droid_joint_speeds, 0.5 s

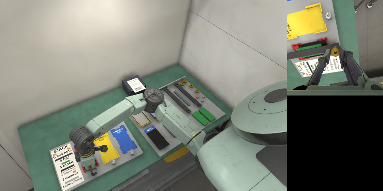R joints -6 100 -82 97 -79 97 -151, 516 429 96, 0 0 -100, -97 25 0, 26. Torso joints 589. Base. Camera 62 479 1021, 56 -39 -73, -53 -84 4

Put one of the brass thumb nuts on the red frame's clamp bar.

[0.01, -0.05, -0.06, 0.03, -0.05, -0.05, 0.01, 0.80, 0.000, 0.000, 0.000, 0.000]
